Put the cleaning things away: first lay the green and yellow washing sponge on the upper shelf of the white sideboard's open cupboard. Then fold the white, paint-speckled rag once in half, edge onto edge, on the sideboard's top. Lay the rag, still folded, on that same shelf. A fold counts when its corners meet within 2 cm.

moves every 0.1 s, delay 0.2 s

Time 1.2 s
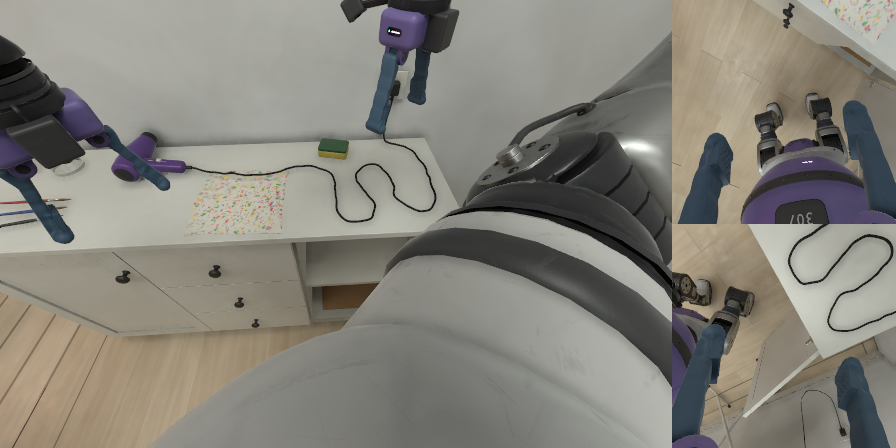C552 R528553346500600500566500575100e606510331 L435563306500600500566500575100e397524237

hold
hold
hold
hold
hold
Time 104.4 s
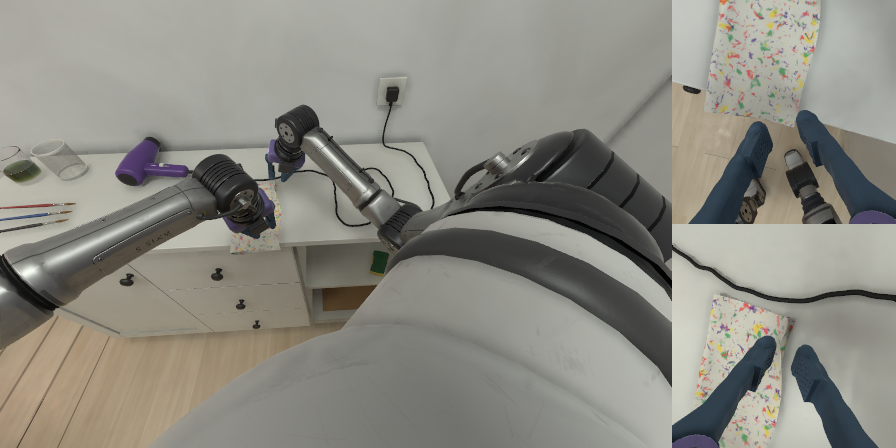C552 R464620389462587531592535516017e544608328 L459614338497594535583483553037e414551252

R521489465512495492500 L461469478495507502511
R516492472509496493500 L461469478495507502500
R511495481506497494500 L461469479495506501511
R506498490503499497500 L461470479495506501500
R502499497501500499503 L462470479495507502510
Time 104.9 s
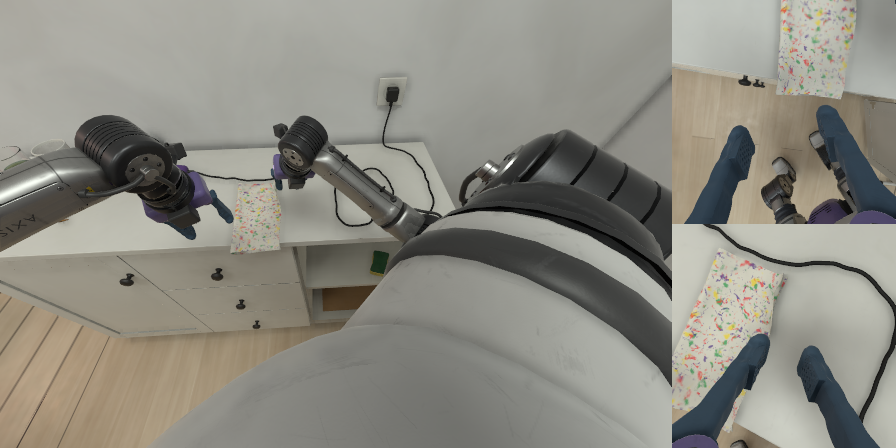C552 R474614372470584545594518528028e554610324 L440598328498596528589489544059e401542243

R500500500500500500503 L461469479495507502500
R500500500500500500503 L461469479495506502511
R500500500 L462470479495506502500
L463470479495507502507
L468474482496506502500
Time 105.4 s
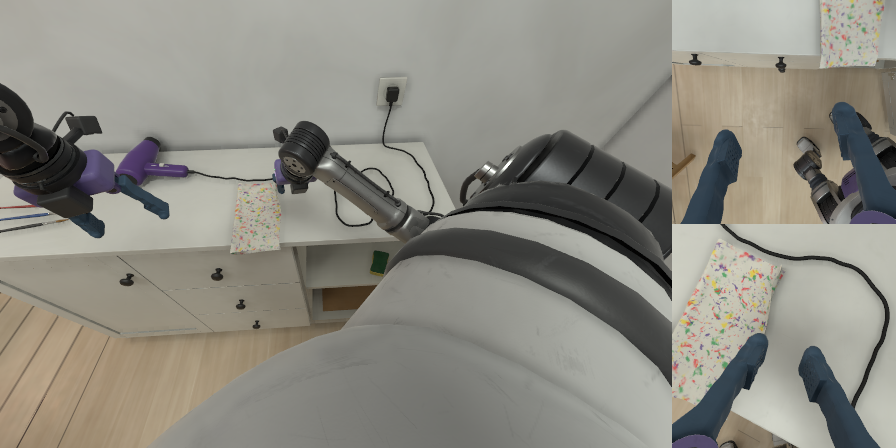C552 R476613370472584547594515530031e556610323 L417579315498598520595496532090e389531228

L474479486497504501503
L481485490497503501500
L488491493
L494496497
hold
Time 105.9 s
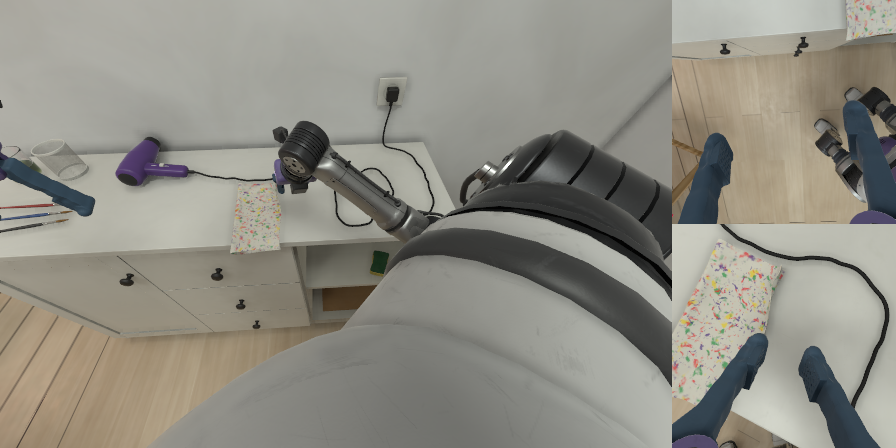C552 R476613370472584547594515530031e556610323 L403568307497599514597499524100e387526222

hold
hold
hold
R491506508497501497493
R481512517493503495483
R472516525491504493500
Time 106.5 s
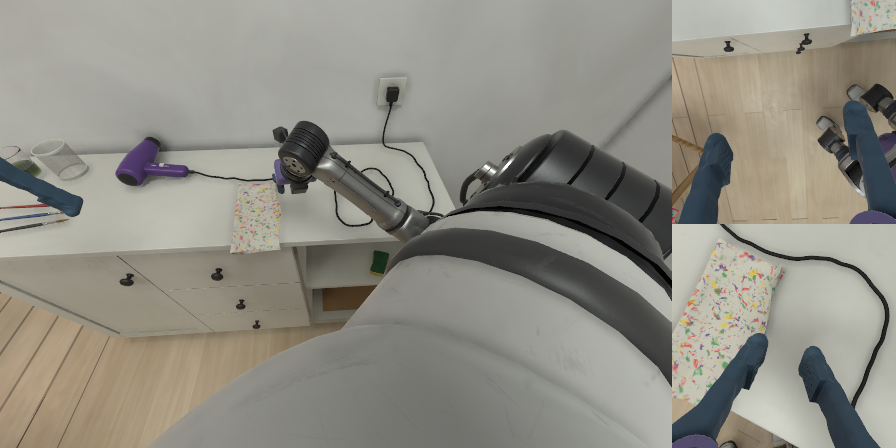C552 R476613370472584547594515530031e556610323 L402567306497599514597500524100e386526221

R468518529490504492481
R466519529489504491500
R468519529489505492495
R474517524491504494500 L500500500
R482516518494502495500
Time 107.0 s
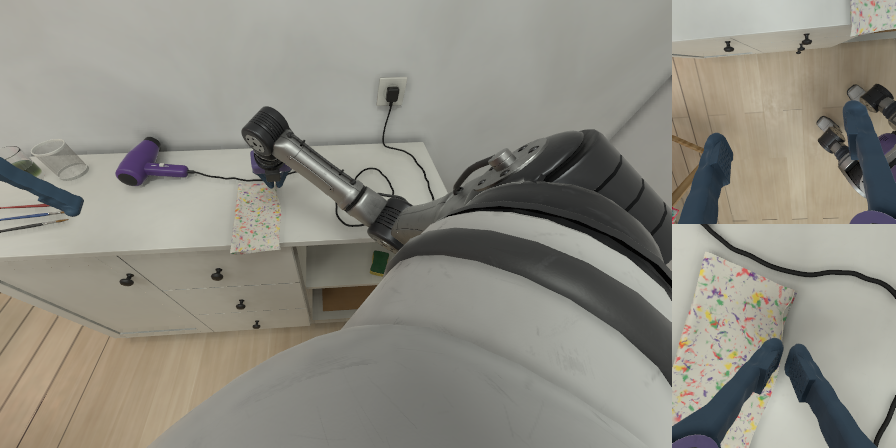C552 R461622383487594533598505522005e533603332 L402567306497599514597500524100e386526222

R491516512
R499517509500501500500
R505514506
R508508503
R509506501
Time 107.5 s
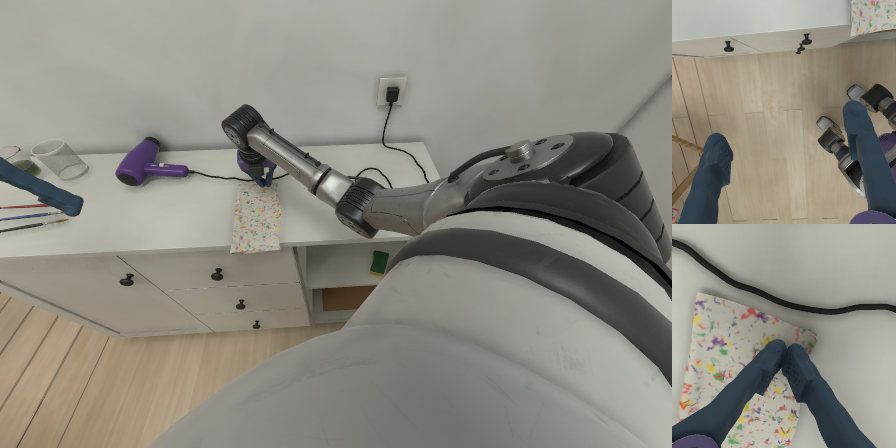C552 R453631392496597523599500517000e519596336 L402567306497599514597500524100e387526222

R509505501
R508504501
R507503500
R506494498
R505484496501500500510
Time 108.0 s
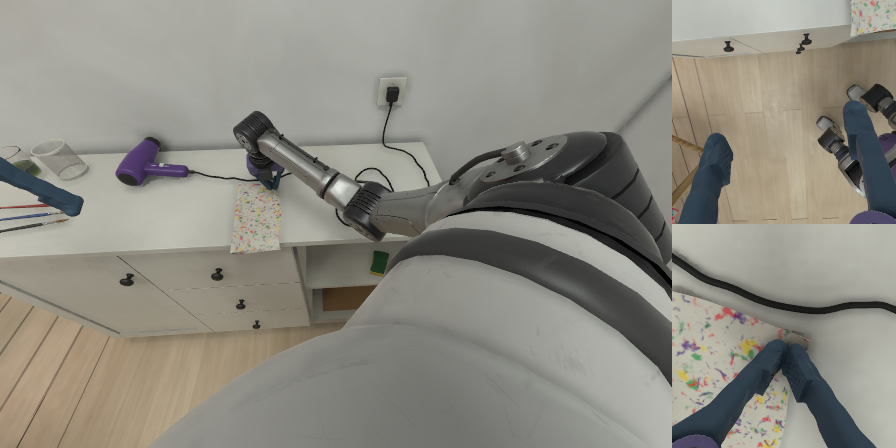C552 R457635394496597524599500516000e523598335 L402567306497599514597500524100e386526221

R503481491504499500509
R501482485506499501523e511505497
R499482479507499501500
R499482476508498501522
R498486479507498501500
